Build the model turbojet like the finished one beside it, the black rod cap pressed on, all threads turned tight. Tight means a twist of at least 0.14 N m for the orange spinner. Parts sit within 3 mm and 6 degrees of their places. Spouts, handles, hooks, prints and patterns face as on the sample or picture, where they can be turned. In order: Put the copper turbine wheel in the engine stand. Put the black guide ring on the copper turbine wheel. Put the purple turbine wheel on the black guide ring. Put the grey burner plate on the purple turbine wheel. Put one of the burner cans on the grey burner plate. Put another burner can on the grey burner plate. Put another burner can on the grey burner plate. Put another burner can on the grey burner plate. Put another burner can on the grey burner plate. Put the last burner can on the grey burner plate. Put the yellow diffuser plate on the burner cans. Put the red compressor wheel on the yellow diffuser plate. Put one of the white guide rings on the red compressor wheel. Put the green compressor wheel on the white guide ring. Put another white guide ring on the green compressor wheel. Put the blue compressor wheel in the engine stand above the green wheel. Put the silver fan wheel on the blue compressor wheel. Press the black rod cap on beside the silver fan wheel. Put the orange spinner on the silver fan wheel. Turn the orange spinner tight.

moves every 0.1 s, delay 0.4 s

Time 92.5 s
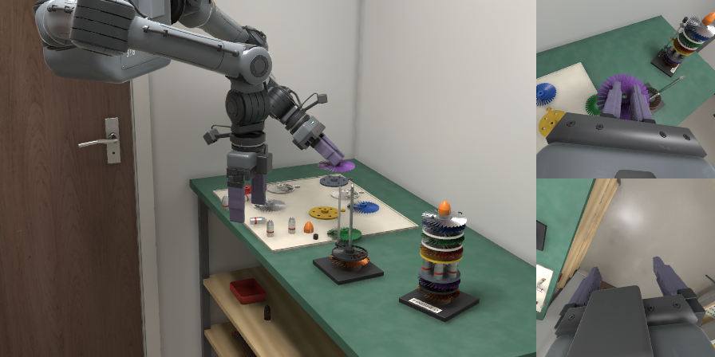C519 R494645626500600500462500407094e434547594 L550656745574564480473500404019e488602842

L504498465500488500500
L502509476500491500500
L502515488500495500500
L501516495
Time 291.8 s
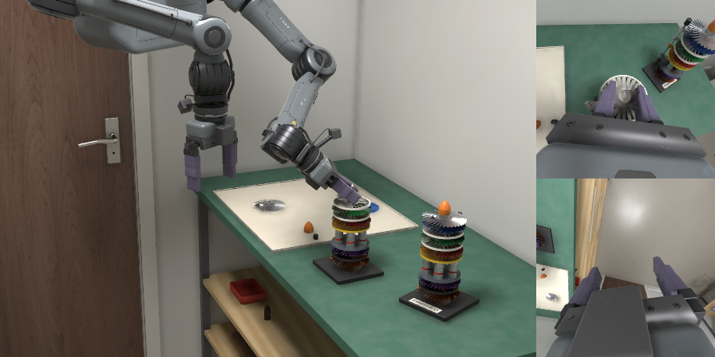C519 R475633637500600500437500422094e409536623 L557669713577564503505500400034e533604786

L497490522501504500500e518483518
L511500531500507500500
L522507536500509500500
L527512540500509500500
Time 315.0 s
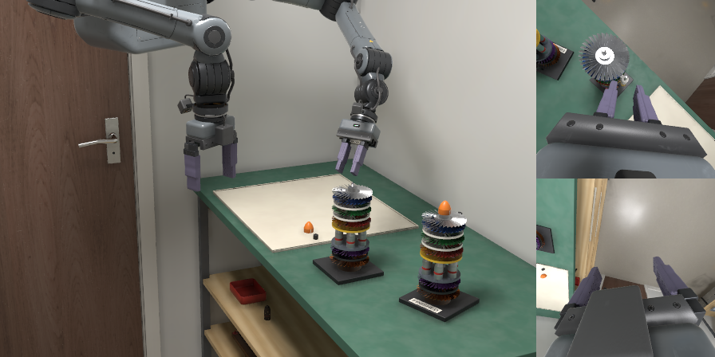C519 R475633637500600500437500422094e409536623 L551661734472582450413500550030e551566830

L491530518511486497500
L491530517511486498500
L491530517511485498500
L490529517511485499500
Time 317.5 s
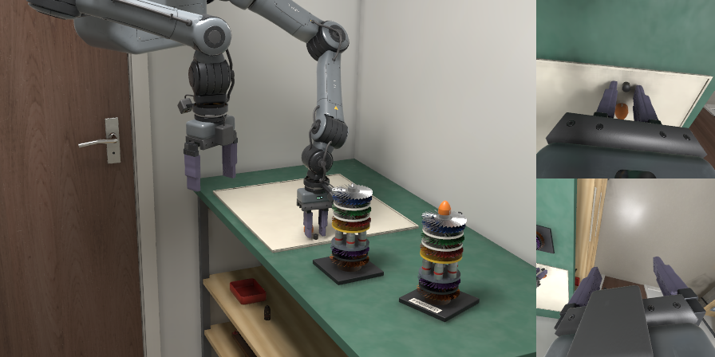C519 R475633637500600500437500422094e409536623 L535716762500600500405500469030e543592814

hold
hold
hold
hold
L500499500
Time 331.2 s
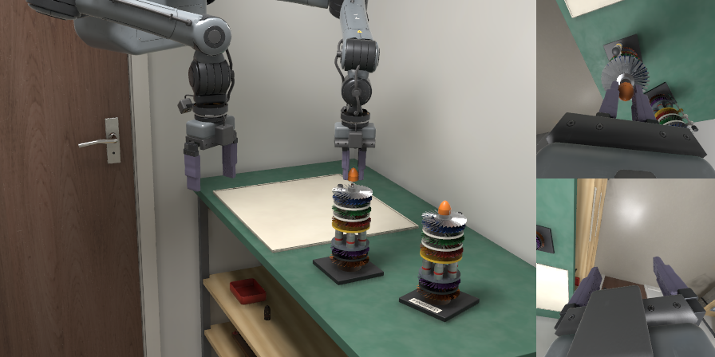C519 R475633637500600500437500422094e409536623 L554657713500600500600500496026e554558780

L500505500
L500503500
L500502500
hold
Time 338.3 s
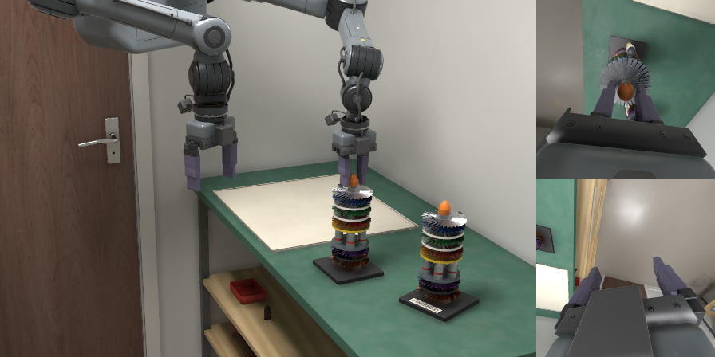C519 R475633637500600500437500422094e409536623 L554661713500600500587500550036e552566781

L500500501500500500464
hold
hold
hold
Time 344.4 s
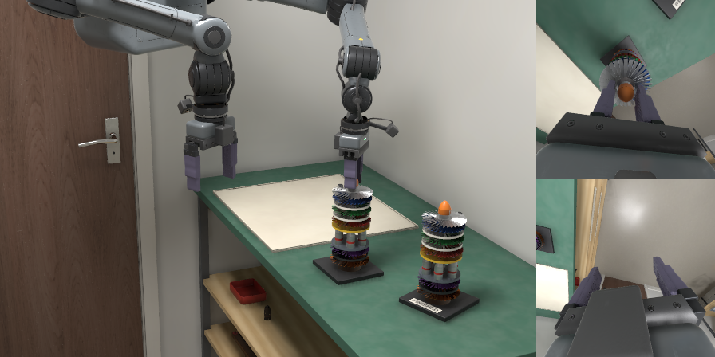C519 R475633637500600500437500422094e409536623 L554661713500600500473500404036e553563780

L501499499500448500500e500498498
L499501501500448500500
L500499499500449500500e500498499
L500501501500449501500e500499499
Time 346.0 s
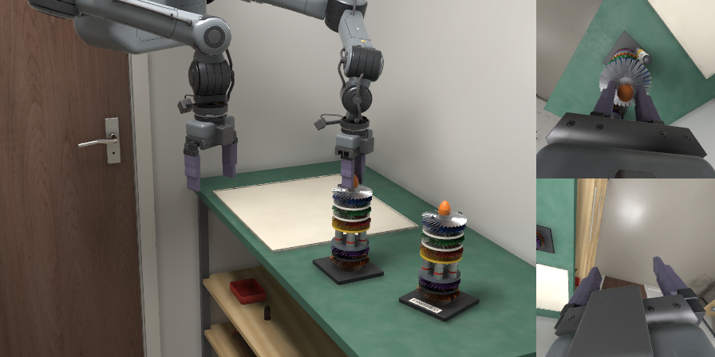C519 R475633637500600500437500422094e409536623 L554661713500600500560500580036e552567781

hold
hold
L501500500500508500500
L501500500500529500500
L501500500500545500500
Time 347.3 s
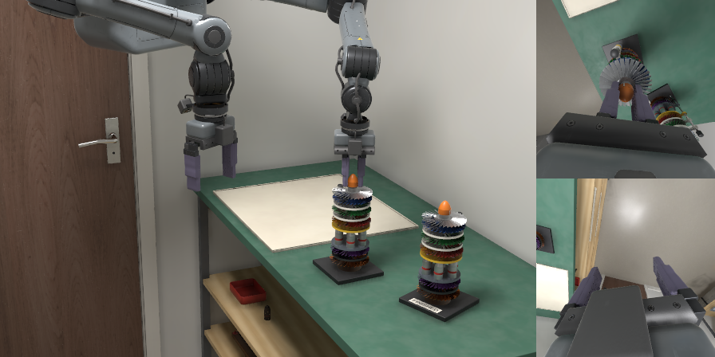C519 R475633637500600500437500422094e409536623 L554661713500600500599500485025e553561780

L500500500500552500500
L500500500500551500500e499486492
L500500500500551499500
L500500500500552499500
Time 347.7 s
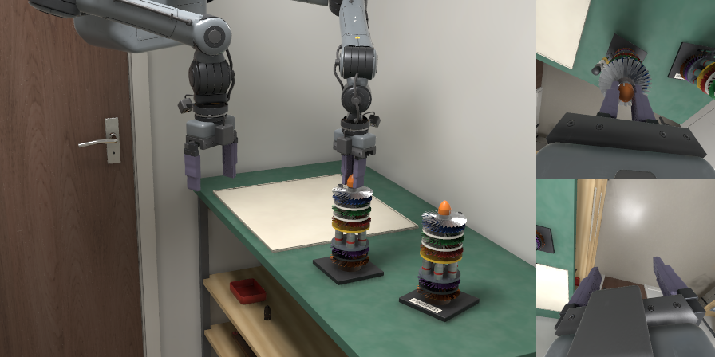C519 R475633637500600500437500422094e409536623 L554661713500600500559500419025e553555777

L500500500501552500500
Re501500500 L500500500501552500500e498492494
L500500500500552499500e499497498
L500500500500552499500e500499499
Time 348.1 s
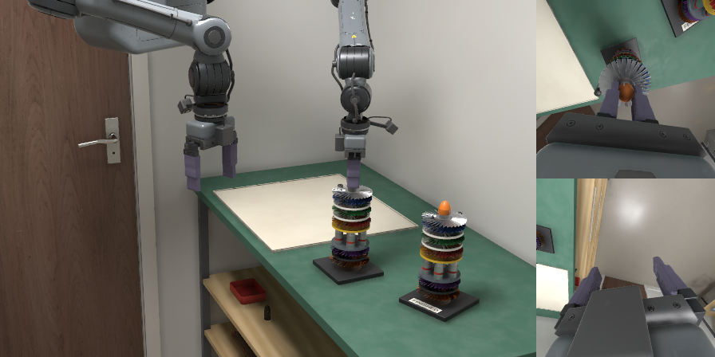C519 R475633637500600500437500422094e409536623 L554661713500600499484499401025e553550775

L500500500500552500500e501501500
L500500500500552500500e500499499
L500500500500552499500e500499499
L500500500500552499500e500499499
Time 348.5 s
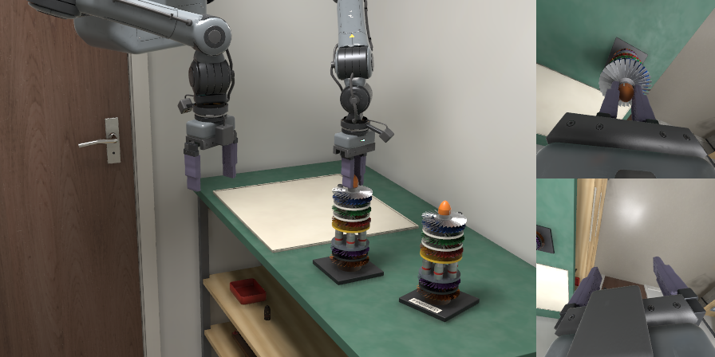C519 R475633637500600500437500422094e409536623 L554661713500600500418500443025e552547772

L500500500500551500500e501501500
L500500500500551500500e501501500
Re500502500 L500500500500552499500e500501501
L501500500500552499500e499499499
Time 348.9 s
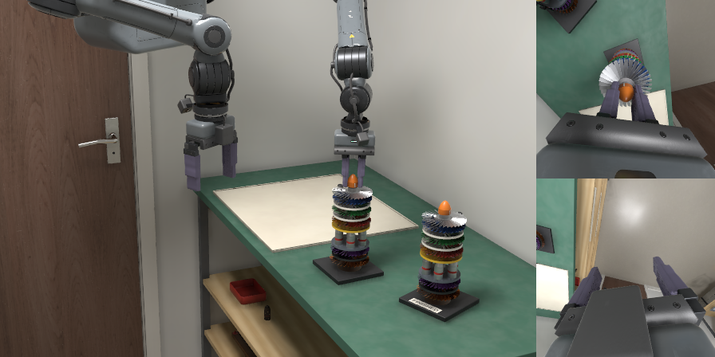C519 R475633637500600500437500422094e409536623 L554661713500600500402500518025e552546772

L501500500500552500500
L501500500500544500500
L501500500500524500500
hold
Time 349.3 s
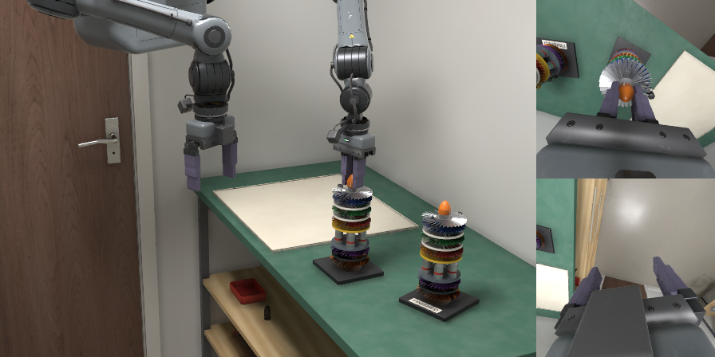C519 R475633637500600500437500422094e409536623 L554661713500600500443500582025e552547772

hold
L501500500500500500511
hold
hold
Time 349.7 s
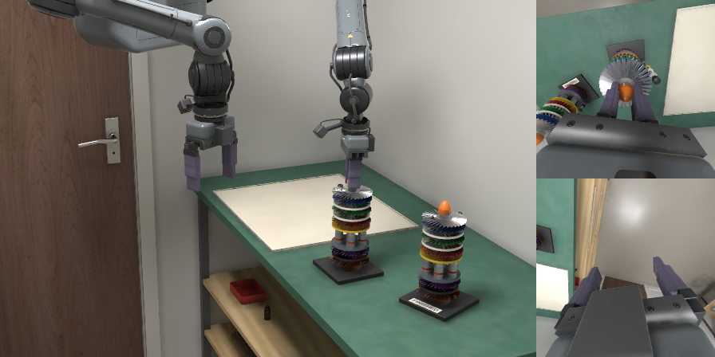C519 R475633637500600500437500422094e409536623 L554661713500600500491500600025e551544770

hold
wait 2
L499500500500498500500
L499500500500482500500
L500500500500461500500
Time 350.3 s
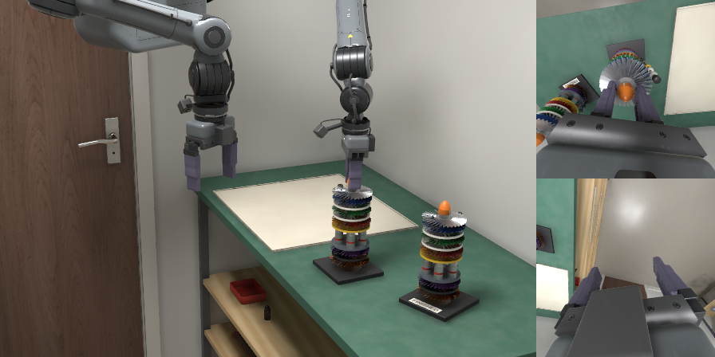C519 R475633637500600500437500422094e409536623 L554661713500600500491500600036e551544770

L500500500500450500500
L500500500500448500500
L500500500500449499500
L500500500500448499500
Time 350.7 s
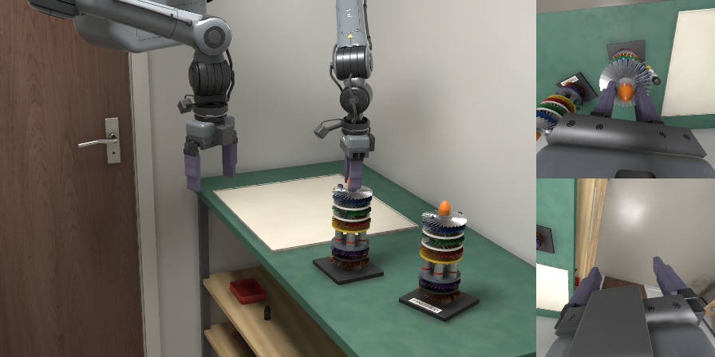C519 R475633637500600500437500422094e409536623 L554661713500600500480500598036e551545771

L500500500499448500500
L500501501500448500500
L500501500500448500500
L500500499500448500500
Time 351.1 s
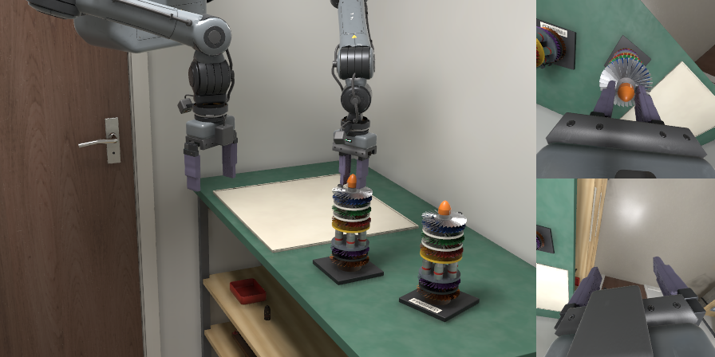C519 R475633637500600500437500422094e409536623 L554661713500600500417500556036e553551774

L500500501500449500500e500510504
L500500500500448500500
L500500500500448500500
L500500500500448500500
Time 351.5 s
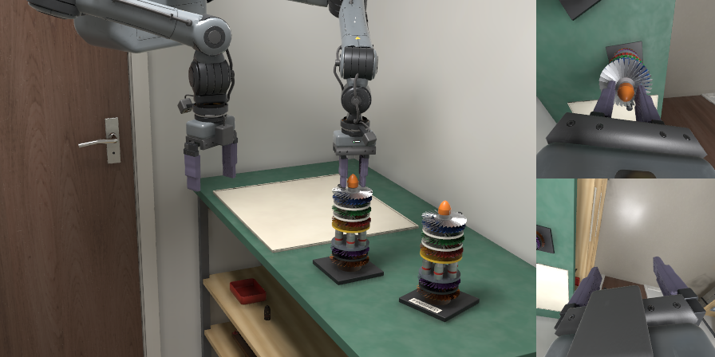C519 R475633637500600500437500422094e409536623 L554661713500600500402500479036e553557778

L500500500500448500500
L500500500500448500500e499508503
L500500500500448500500
L500500500500449500500e500503501
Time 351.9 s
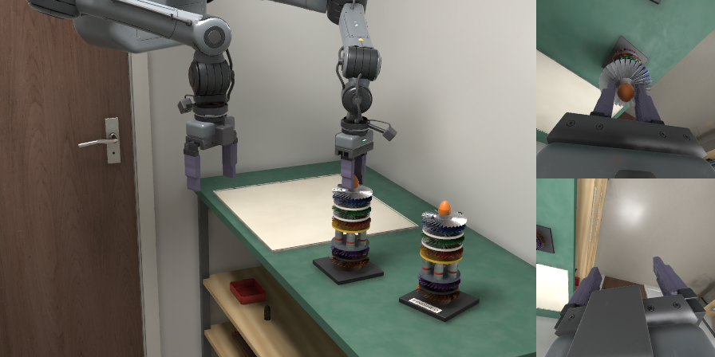C519 R475633637500600500437500422094e409536623 L554661713500600500446500416036e553562780

L500501500500449500500
L500499499500448500500e500498499
L500500500500448500500e500497499
L501499499500448500500e500499500
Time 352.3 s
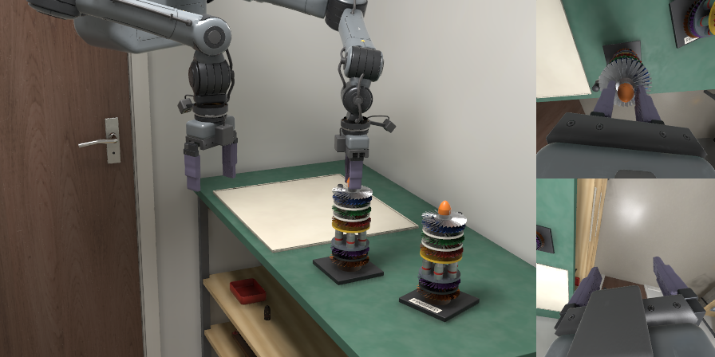C519 R475633637500600500437500422094e409536623 L554661713500600500522500403036e552567781

L499501501500448500500e500501500
L500500500500448500500e500500500
L500500500500448500500e500499499
L500500500500448500500
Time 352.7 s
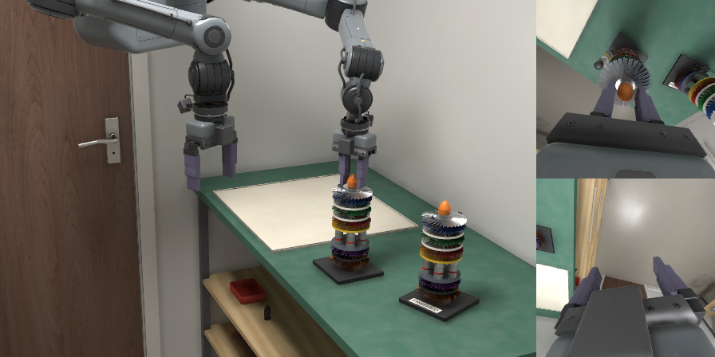C519 R475633637500600500437500422094e409536623 L554661713500600500585500447036e552566781

L500500500500448500500e500500500
L500500501500449500500
L500499500500466500500
L500501500500487500500e500500500
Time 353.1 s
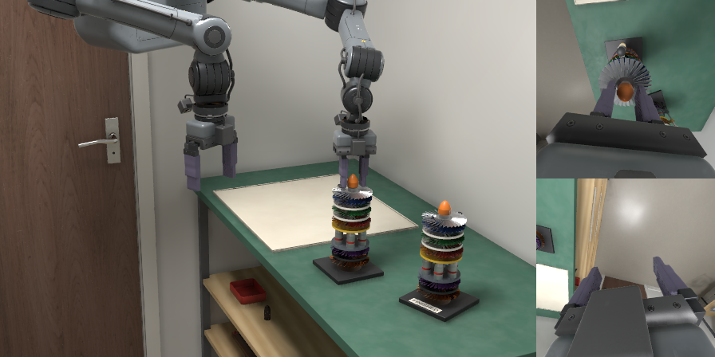C519 R475633637500600500437500422094e409536623 L554661713500600500597500524036e552567781

hold
L500500500500500500464
hold
hold
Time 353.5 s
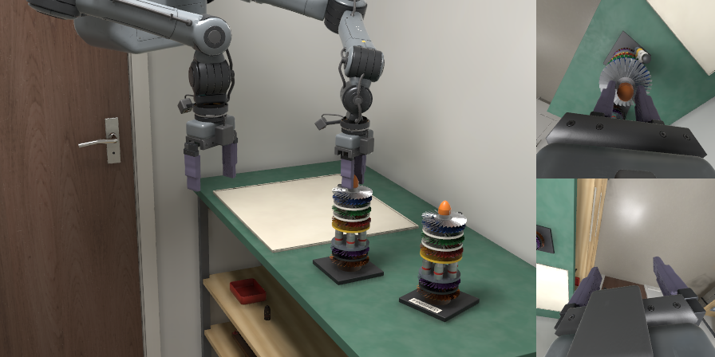C519 R475633637500600500437500422094e409536623 L554661713500600500560500580036e552568782

hold
hold
hold
L500500500500502500500
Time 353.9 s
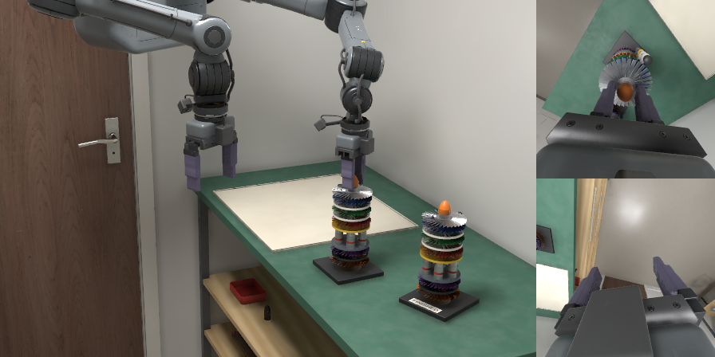C519 R475633637500600500437500422094e409536623 L554661713501600500559500581036e552567781

L500500500500518500500
L500500500500538500500
L500500500500549500500
L500500500500552500500e502487496
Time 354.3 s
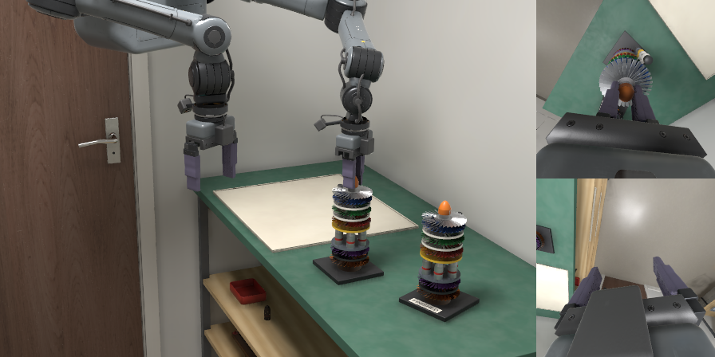C519 R475633637500600500437500422094e409536623 L554661713500600500559500581025e552567781

L500500500500552500500
L500500500500552500500
L500500500500552500500
L500500500500552500500e500486494
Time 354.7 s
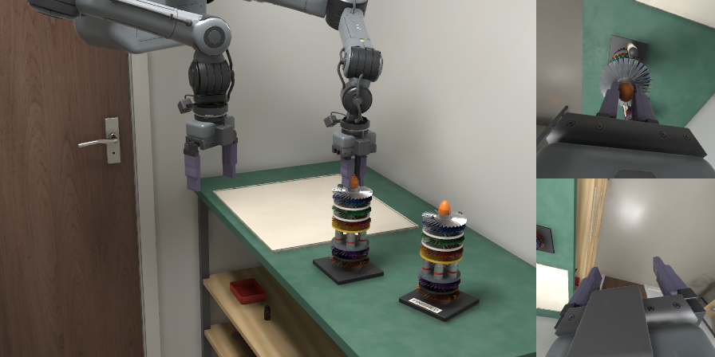C519 R475633637500600500437500422094e409536623 L554662713500600500594500535025e552565781

L500500500500552500500
L500500500500552500500
L500500500500552500500
L501500500500551499500
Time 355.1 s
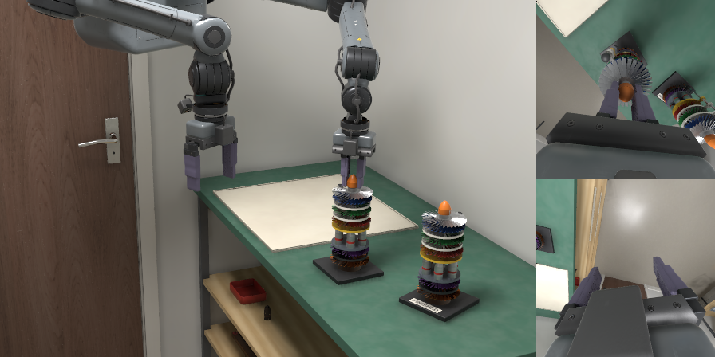C519 R475633637500600500437500422094e409536623 L554662713500600500591500458025e553560779

L501500500500552499500e499485492
L501500500501552500500
L501500500500552500500
L501500500500552499500
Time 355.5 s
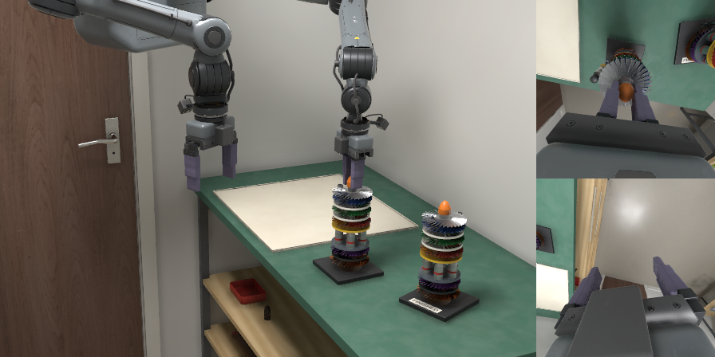C519 R475633637500600500437500422094e409536623 L554662713500600500534500406025e553555777

L501500500500552499500e499493495
L500500500500551500500e500499499
L500500500500552500500e500499499
L500500500500552500500e500499499
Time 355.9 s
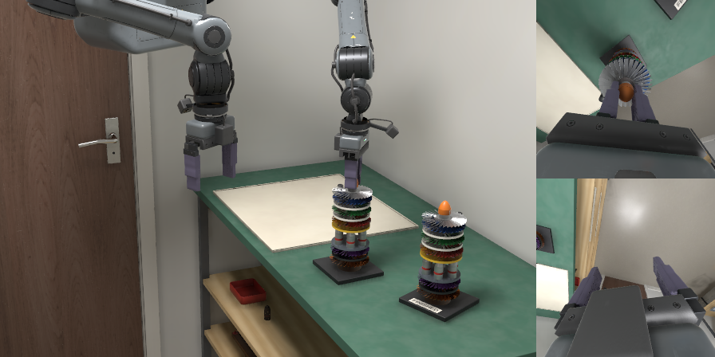C519 R475633637500600500437500422094e409536623 L554662713500600500456500410025e552549774

L500500500500552500500e500499499
L500500500500552500500e501501500
L500500500500552500500e501503501
L500500500500552500500e501501500
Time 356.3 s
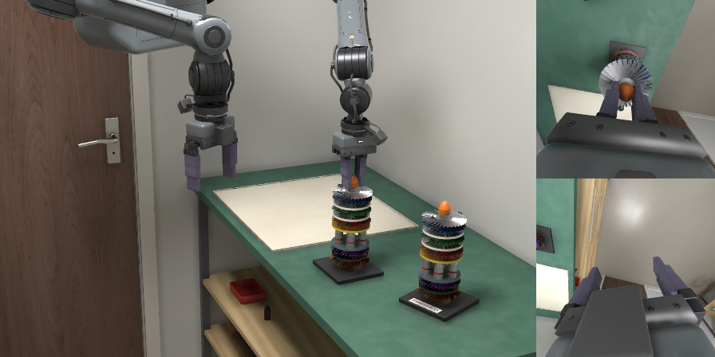C519 R475633637500600500437500422094e409536623 L554662713500600500405500468025e552547772

L500500500500552500500e500499499
L500500500500552500500
L500500500500552500500
L500500500500550500500
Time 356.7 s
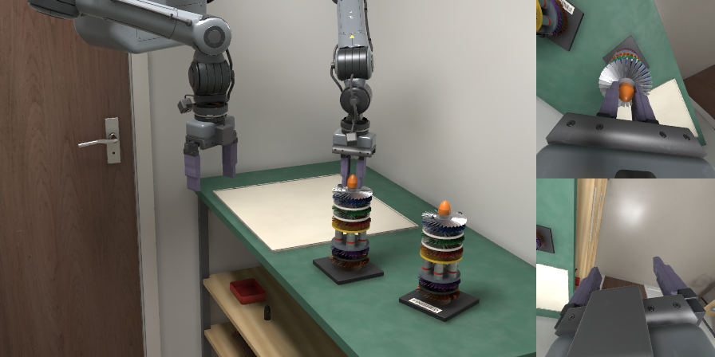C519 R475633637500600500437500422094e409536623 L554662713500600500411500545025e552547772

L500500500500534500500
L500500500500513500500
hold
hold
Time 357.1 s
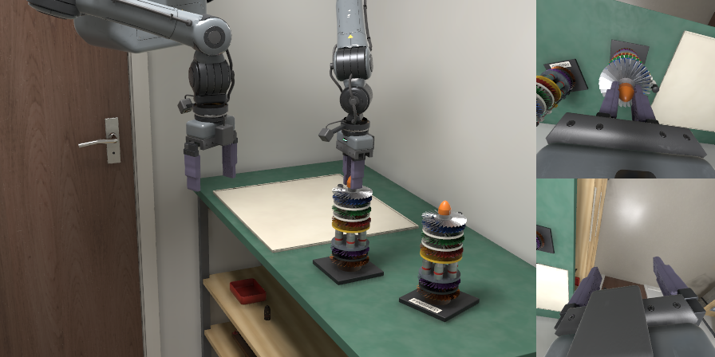C519 R475633637500600500437500422094e409536623 L554662713500600500469500595025e551544770

L500500500500500500511
hold
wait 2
L500500500500492500500
L500500500500472500500
